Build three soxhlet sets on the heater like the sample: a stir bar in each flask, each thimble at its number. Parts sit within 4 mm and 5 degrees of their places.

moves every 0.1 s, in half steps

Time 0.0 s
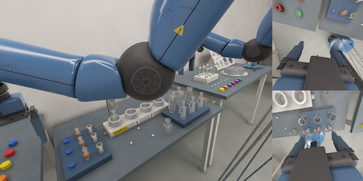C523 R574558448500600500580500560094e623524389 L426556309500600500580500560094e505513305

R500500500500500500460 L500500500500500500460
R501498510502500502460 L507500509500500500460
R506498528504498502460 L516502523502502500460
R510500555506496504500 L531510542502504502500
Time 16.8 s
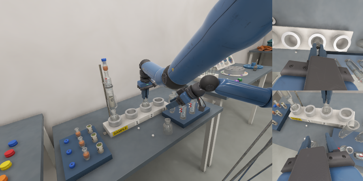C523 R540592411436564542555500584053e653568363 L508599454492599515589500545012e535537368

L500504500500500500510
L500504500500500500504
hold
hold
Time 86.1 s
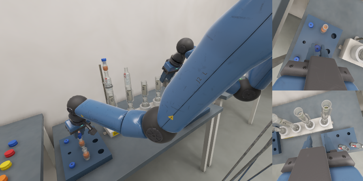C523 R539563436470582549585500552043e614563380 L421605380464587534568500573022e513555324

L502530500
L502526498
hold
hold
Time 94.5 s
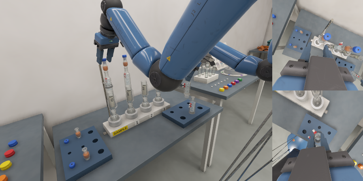C523 R576570451468594511533500594022e633542380 L460525406463586535569500573044e521528341

R433444505500534502500 L443538422
R431444505500536502500 L441536422
R431446505500536502500 L443536426
R431446505500536502500 L451534432
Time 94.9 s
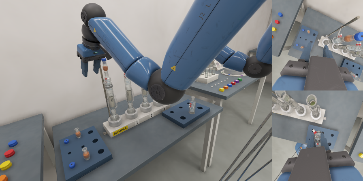C523 R561558452471594520557500582022e624540386 L447534389464586535569500572044e519531330

R431446505500536500500 L460526447498498500500
R431448505500534500500 L471520462
R431452505500534502500 L482512475
R429452505500536502500 L489506485
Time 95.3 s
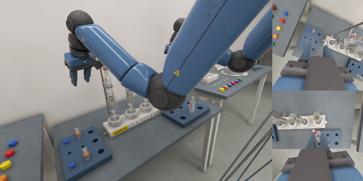C523 R545547453478594527577500564022e610534393 L440538380464587534568500573044e518532325

R428454503500536500500 L495502492500500500500
R426460503500534500500
R424466503500534500500
R420470502500536500500 L500500500
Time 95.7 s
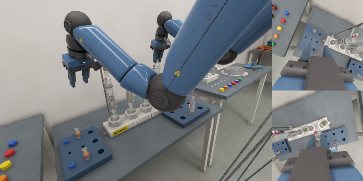C523 R528538454486594532591500540022e594524398 L439539379464587534568500573044e518532325

R422476501500534502500
R428484499500530502500
R442492500500524500500
R458498501500518500500
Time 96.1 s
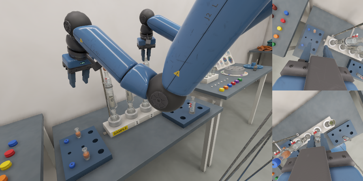C523 R512535454494594534598500518022e580512399 L439539379464587534568500573044e518532325

R474504500500512502500
R488506499
R496504500
R500502500500500500500
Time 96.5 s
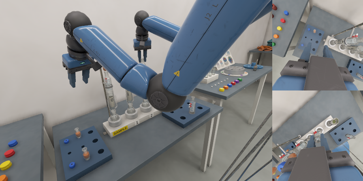C523 R508536454495594534599500512022e578509400 L439539379464587534568500573044e518532325

hold
hold
hold
hold
R500508500
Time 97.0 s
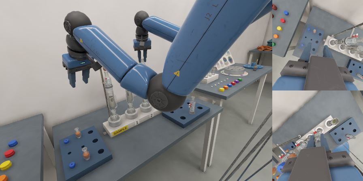C523 R508536454496594534599500512022e578509400 L439539379464587534568500573044e518532325

R500520502500502500500
R502528502
R502528500
R500522498
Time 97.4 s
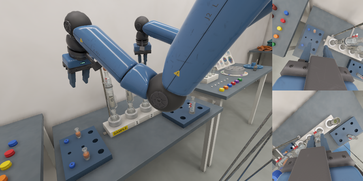C523 R508542454496594534599500511022e579510399 L439539379464587534568500573044e518532325

R500514498
hold
hold
hold
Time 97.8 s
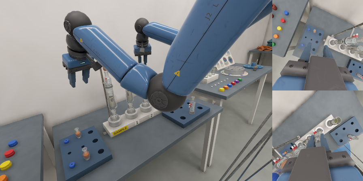C523 R508544454496594534599500511022e579511399 L439539379464587534568500573044e518532325

hold
hold
hold
hold
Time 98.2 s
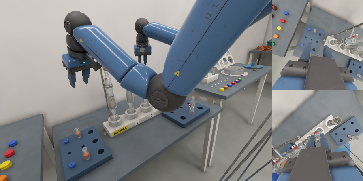C523 R508544454496594534599500511022e579511399 L439539379464587534568500573044e518532325

hold
hold
hold
hold
R500500500500500500521
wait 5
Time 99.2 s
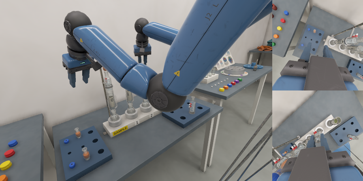C523 R508544454496594534599500511022e579510399 L439539379464587534568500573044e518532325

hold
hold
hold
hold
R502494500 L496500502
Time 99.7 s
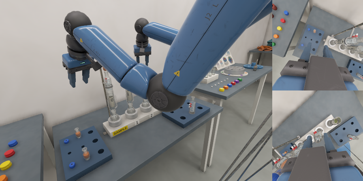C523 R508544454496594534599500511043e579510399 L439539379464587534568500573044e518532325

R502478500 L482502505
R502464500 L461508509
R508460499500498500500 L437518514
R522466500504496500500 L421526516
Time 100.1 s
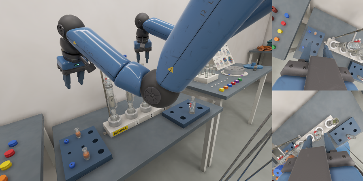C523 R509538454496594534599500512043e578510399 L433540380464587534568500573044e512529326

R546480499508492501500 L412528520
R570496497512488501500 L410530522
R588504496514486503500 L408528522
R596508497516484503500 L412526520
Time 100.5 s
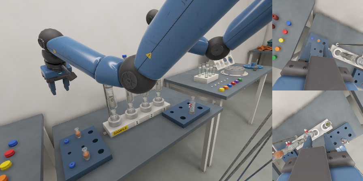C523 R523535454491591541598501521043e589521396 L410548386464587534569500573044e500519330

R598510497516484503500 L421526518
R592512496516484503500 L435524515
R582510498514486503500 L455522509
R568508497512490503500 L476520504
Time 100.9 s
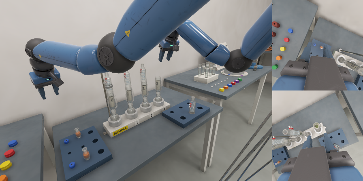C523 R541537453483585549595501531043e608534388 L397553389464587534568500573044e489507334

R550506498508492501500 L490516503
R532504498506494500500 L496508502
R520504499
R510502501502498500500 L500502500
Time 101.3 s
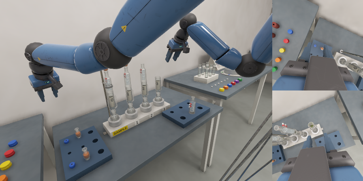C523 R552538453479582553593500537043e616538385 L395556389464587534568500573044e488505334

R504500500
hold
hold
hold
R500504500 L502502500
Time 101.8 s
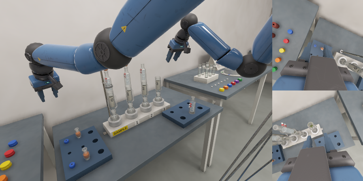C523 R552538453479582553593500537043e617538384 L395557389463587534568500573044e488505335

R500512500e500512500 L500510500e500512500
R500520498e498524500 L500522500e500524500
R500530500e498532502 L500530500e500534500
R500538500e500538500 L500536500e500538500
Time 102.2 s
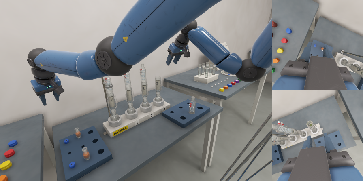C523 R552544453479582553593500537043e617543384 L395562389464587534568500573044e488510335

R500546500e502542498 L500546500e500540500
R500548500e504542496 L500550500e500540500
R500546500e504542498 L500546500e500540500
R500542500e502540500 L500540500e500540500
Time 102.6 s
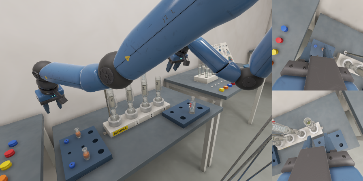C523 R552555453479582553593500537043e617552384 L395573389464587534568500573044e488519335

R500540498e500540500 L500538500e500540500
R502538498e500540500 L500540500e500540500
R502536500e500540500 L500538498e500540500
R500538500e500540500 L500538498e500540500
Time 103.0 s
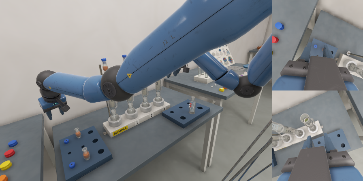C523 R552564453479582553593500537043e618561384 L394582389464587534568500573044e488528335

R500538500e500540500 L502538500e500540500
R500538500e498540500 L502536500e500540500
R500538500e500540500 L500538500e500540500
R500538500e500540500 L500538500e500540500
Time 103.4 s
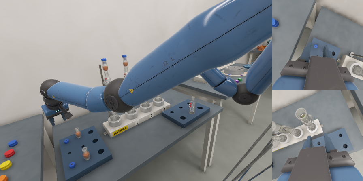C523 R552573453479582553593500537043e617570384 L395591389464587534568500573044e488537334

R500540500e500540500 L500538500e500540500
R500540500e500540500 L500540500e500540500
R502540500e500540500 L500540500e500540500
R502538500e500540500 L500538500e500540500
